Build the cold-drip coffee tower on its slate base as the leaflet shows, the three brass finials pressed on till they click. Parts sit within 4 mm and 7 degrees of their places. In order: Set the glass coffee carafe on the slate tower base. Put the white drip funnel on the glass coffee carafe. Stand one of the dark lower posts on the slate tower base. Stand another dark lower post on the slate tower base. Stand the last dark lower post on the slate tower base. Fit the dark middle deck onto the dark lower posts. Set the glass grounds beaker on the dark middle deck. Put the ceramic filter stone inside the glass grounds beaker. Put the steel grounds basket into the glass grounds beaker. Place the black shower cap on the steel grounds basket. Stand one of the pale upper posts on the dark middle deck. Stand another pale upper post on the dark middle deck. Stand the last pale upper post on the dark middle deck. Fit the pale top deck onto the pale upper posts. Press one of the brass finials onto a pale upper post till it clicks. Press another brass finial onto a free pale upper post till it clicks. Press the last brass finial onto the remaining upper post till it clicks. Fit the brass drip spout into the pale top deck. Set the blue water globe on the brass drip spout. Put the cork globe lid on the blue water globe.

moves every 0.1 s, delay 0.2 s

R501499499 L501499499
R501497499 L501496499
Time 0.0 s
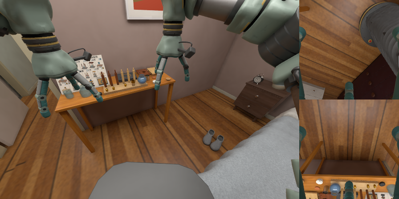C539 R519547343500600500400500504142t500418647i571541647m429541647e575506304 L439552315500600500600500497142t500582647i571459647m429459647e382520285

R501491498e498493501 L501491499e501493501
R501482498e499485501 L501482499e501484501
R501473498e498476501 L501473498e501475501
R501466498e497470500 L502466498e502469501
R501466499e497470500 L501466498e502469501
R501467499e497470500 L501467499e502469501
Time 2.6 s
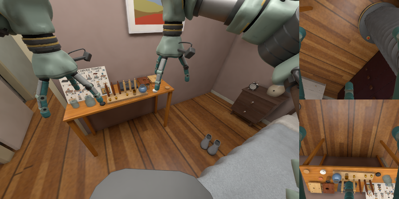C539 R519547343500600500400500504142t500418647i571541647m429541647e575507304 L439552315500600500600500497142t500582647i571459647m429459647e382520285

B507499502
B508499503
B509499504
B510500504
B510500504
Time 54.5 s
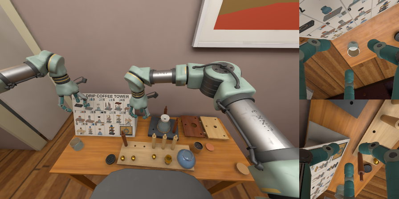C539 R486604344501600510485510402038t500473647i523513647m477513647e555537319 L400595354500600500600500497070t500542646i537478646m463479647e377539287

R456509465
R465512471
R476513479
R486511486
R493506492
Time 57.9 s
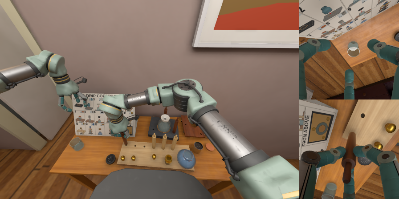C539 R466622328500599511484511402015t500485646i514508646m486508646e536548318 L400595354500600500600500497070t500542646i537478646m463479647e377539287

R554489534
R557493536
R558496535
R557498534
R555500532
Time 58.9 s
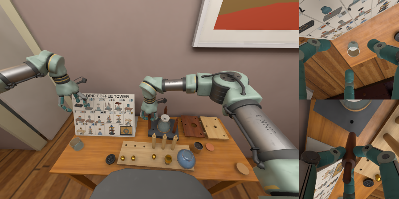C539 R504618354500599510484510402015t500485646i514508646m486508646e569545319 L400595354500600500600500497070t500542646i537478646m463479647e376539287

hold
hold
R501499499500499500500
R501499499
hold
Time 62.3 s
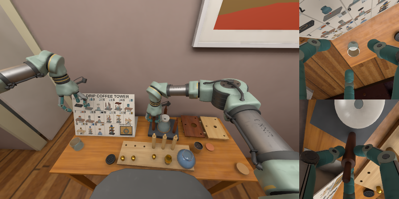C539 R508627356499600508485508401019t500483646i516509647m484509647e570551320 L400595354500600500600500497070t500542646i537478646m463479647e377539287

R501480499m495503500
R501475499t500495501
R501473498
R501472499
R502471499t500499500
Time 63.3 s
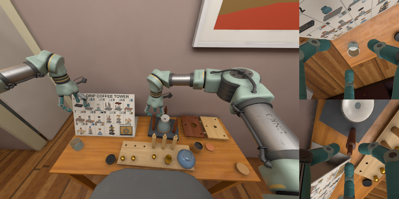C539 R509611356499600508485508401039t500472647i524514646m476514646e572541318 L400595354500600500600500497070t500542646i537478646m463479647e377539287

R557489508498507500500
R559495509498508500500
R559504509498509500500i504502500
R557514508498509500500i502501500
R555523508498509500500
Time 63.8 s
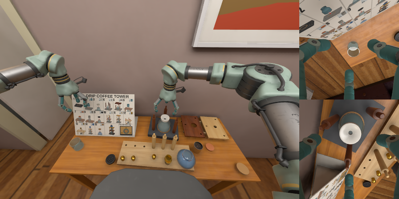C539 R528604360499600506477506403101t500441647i550529647m449529646e585536314 L400595354500600500600500497070t500542646i537478646m463479647e376539287

R552530507498509500500
R549535506498508500500
R547539504498508500500
R545540500498508500500
R543542496499509500500
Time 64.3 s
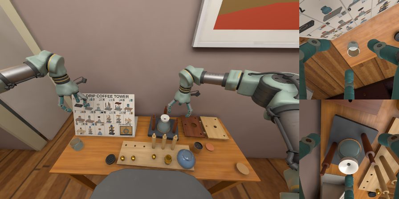C539 R550613363500600503465503406103t500440647i552530647m448530646e598542310 L399595354500600500600500497070t500542646i537478646m463479647e376539287

R539543489499508500500
R535544482499508500500
R529543477499507500500
R524540475499506500500
R517535477
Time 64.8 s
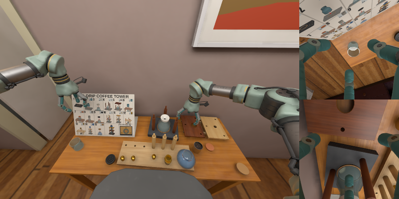C539 R566631362500600501454501411103t500440647i552530647m448530646e607553306 L399595354500600500600500497070t500542646i537478646m463479647e376539287

R513530480
R508523485500501500500
R505516490
R503509494
hold
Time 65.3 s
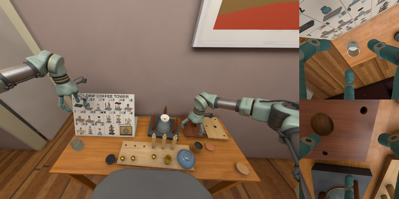C539 R574646353500600500449500414103t500440647i552530647m448530646e614562300 L399595354500600500600500497070t500542646i537478646m463479647e376539287

hold
hold
R500500499
R499507499
R499515500
R499519500
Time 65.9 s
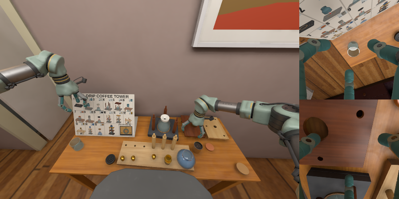C539 R574649352500600500449500414103t500440647i552530647m448530646e614563300 L399595354500600500600500497070t500542646i537478646m463479647e376539287

R500517500t500505500i497498500m504498500
R500510499t500513500i490494500m511494500
R500505499500500500500i490494500m511494500
R500501499i490494500m510494500
Rt500494500i499500500m501499500
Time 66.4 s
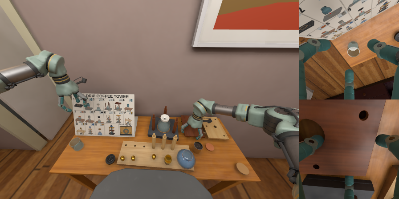C539 R574655352500600500449500414089t500449647i546527647m454527646e613567301 L399595354500600500600500497070t500542646i537478646m463479647e376539287

Rt500503499i487492498m514492498
Rt500516498i473485494m527484494
Rt500527495i465480488m536480488
Ri470481489m531481489
Rt500528495i473481490
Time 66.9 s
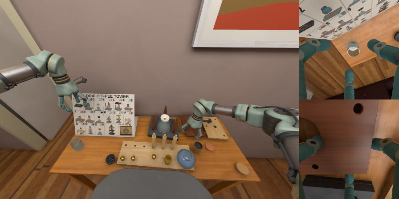C539 R574655353500600500449500414078t500448647i537523646m462523646e613567301 L399595354500600500600500497070t500542646i537478646m463479647e376539287

Ri474480490m528481490
R500493498
R500484496500501500500
R499470493500503500500i474479490m527480490
R498458488500508500500
R495450485500513500500
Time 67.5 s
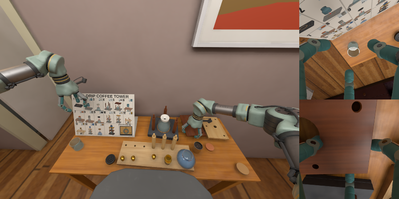C539 R574653352500600500449500414077t500447647i537523646m463523646e613566300 L399595354500600500600500497070t500542646i537478646m463479647e376539287

R494448485500518500500t500527495i474479490m526479490
R493451489500522500500
R493456494500524500500
R492461499500525500500i475478490m525478490
R491463503500525500500
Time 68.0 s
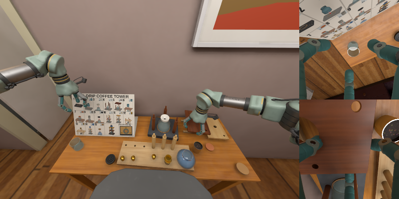C539 R572633347500600499429500429077t500447647i537522646m463522646e618555297 L399594354500600500600500497070t500542646i537478646m463479647e376539287

R490464506500525500500
R489464509501525500500
R487465511501525500500
R483466513500524500500i476479490m523479490
R478468514500524500500
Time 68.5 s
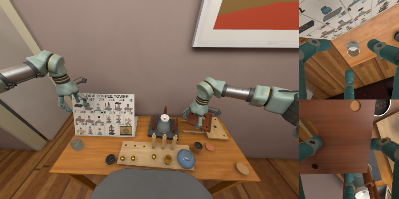C539 R567619350499600500409499459077t500446646i537521646m463521646e616549299 L399595354500600500600500497070t500542646i537478646m463479647e376539287

R474471516500524499500
R469474516501525499500
R465477516500525499500
R461481515500525500500i477479491m522479491
R458484515500524500500
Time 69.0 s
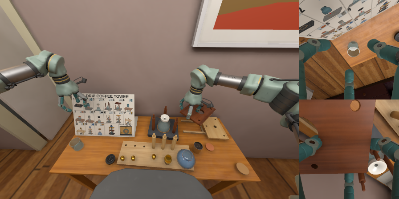C539 R557608356500600499400500492077t500446646i537521646m463521646e606544305 L399595354500600500600500497070t500542646i537478646m463479647e376539287

R456489514501524500500
R456492514501524500500
R454495514501525500500
R453497514500525500500i478479491m521478491
R451500514500524500500
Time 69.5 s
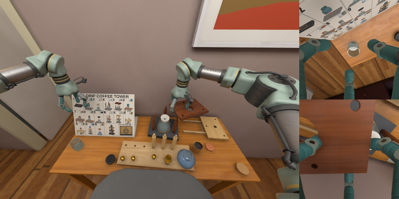C539 R541603362499600500403499523077t500446646i537521646m463521646e594543312 L399595354500600500600500497070t500542646i537478646m463479647e376539287

R451503514500523500500
R454507514500519500500
R459512513500514500500
R469514510501508500500i479478491m520478491
R479513506501504500500
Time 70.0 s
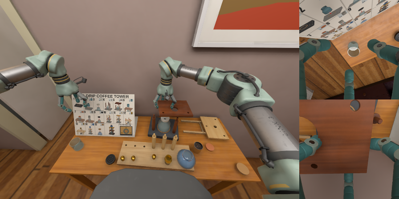C539 R521605369499600499415500553077t500445646i537521646m463520646e574545318 L400595354500600500600500497070t500542646i537478646m463479647e376539287

R489509503
hold
hold
R501498498500500499500i480478492m519479492
hold
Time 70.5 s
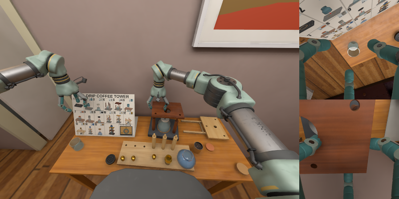C539 R514610371499600500418499557077t500445646i537520646m463520646e564549320 L400595354500600500600500497070t500542646i537478646m463479647e377539287

hold
R501499502495503501500
R501500505491505502500
R501501507489506503500i481478492m518479492
R501500505491505502500
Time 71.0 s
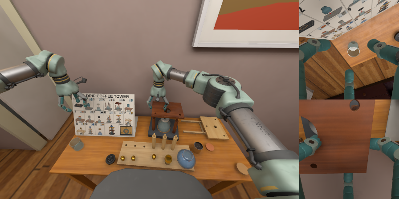C539 R513610372499600498419500558077t500445646i537520646m462519646e563549320 L400595354500600500600500497070t500542646i537478646m463479647e376539287

R501499502
hold
Ri482478492m518479492
hold
hold
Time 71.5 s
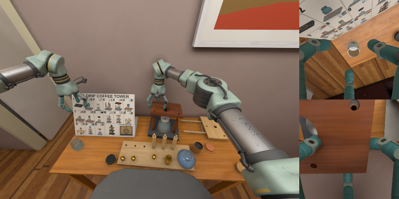C539 R513610374496599488422504562077t500445646i538519646m462519646e554550320 L400595354500600500600500497070t500542646i537478646m463479647e377539287

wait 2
Ri483477492m517480492
R501498496
hold
R502498496
hold
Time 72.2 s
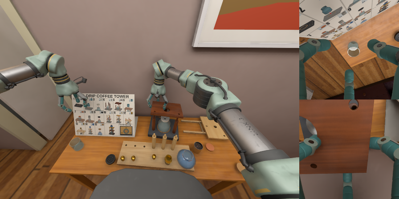C539 R513610374496599488422504563077t500444646i538519646m462518645e554550320 L400595354500600500600500497070t500542646i537478646m463479647e377539287

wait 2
R501499497i482479492m516480493
R501500497499501500500
R501501497
R501503497
R501504498500501500500
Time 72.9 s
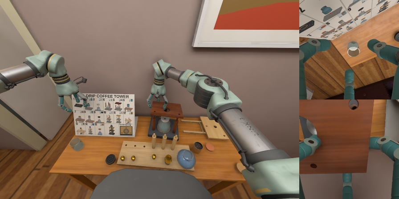C539 R513611373496599488422504563077t500444646i538519646m462517645e555550320 L400595354500600500600500497070t500542646i537478646m463479647e377539287

R501506498
R501506497
R502507497
R501498498
R502496498
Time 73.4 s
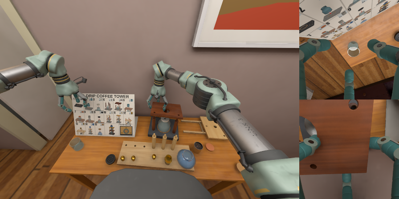C539 R513613374496599488423504564078t500444646i538518646m461516645e554552321 L400595354500600500600500497070t500542646i537478646m463479647e377539287

hold
hold
hold
Ri481478491m518483493
hold
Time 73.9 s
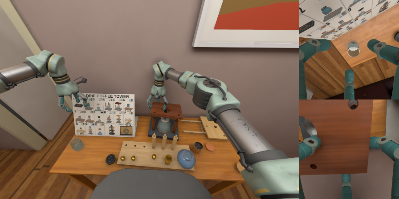C539 R513612374496599488423504564078t500444646i539518646m461515645e554551320 L400595354500600500600500497070t500542646i537478646m463479647e377539286

R501495497
R501493497
R501492497499500500500
R502494496498501500500
hold
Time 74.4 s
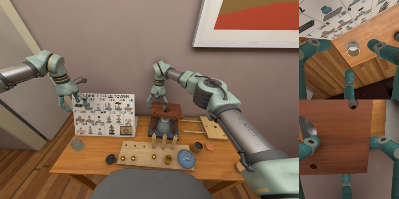C539 R513611374496599488423504564078t500444646i539518646m461515645e554551320 L400595354500600500600500497070t500542646i537478646m463479647e377539287

Rm518484493
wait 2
R501499497
R501500498500500499500
R501502498
R501504498
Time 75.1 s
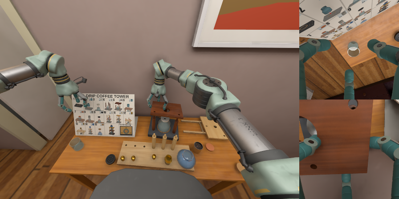C539 R513610373495599486424505564078t500444646i539518646m461515645e554550320 L400595354500600500600500497070t500542646i537478646m463479647e377539287

R501506497499500499500
R502506497i480477491m518485494
R502506497
R502506497
R501498497
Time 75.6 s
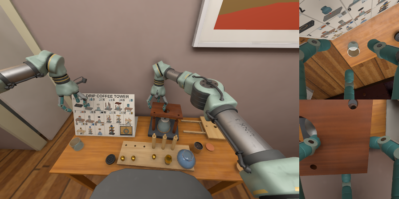C539 R513613374497599486424506564078t500444646i539518646m461516645e552552320 L400595354500600500600500497070t500542646i537478646m463479647e377539287

hold
hold
hold
hold
hold
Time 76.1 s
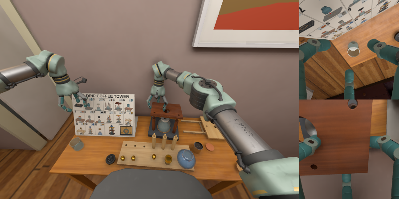C539 R513613374497599486424507564078t500444646i540518646m462516645e551552320 L400595354500600500600500497070t500542646i537478646m463479647e377539287

hold
R502499497
R502501497
R502502497
R502503497
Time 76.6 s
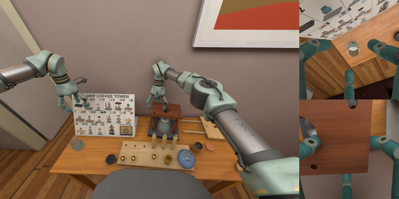C539 R513613374496599486424506564078t500444646i540518646m462516645e551552320 L400595354500600500600500497070t500542646i537478646m463479647e377539287

R502502497
R501502496
R501502496
R501503496i478477490
R502503497
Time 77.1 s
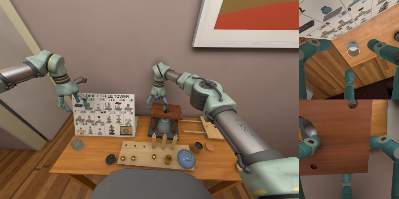C539 R513615374496599486424506564078t500444646i540518646m462516645e552553320 L400595354500600500600500497070t500542646i537478646m463479647e377539287

R502504497
hold
R501501498
hold
R501500498
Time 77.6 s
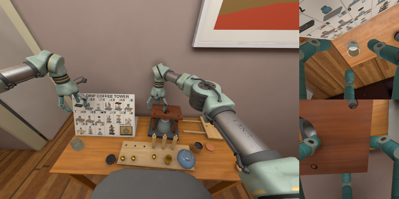C539 R514616374497599485424507564078t500444646i540518646m462516646e551554321 L400595354500600500600500497070t500542646i537478646m463479647e377539287

R502499497
hold
R501498498
R500497498
R499499498
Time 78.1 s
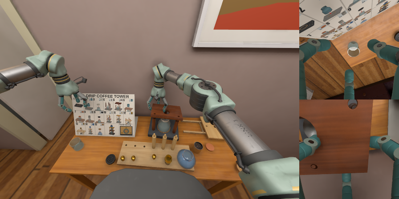C539 R514615373496599485424507564078t500444646i539518646m462516646e552553321 L400595354500600500600500497070t500542646i537478646m463479647e377539287

R500500497
R501501496
hold
R503501497
R502501498
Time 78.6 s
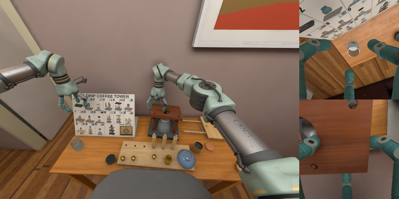C539 R513616373496599485424507564078t500444646i539518646m462516646e552554321 L400595354500600500600500497070t500542646i537478646m463479647e377539287

R502500499
R501499500m517486494
hold
R502498498
R503498497
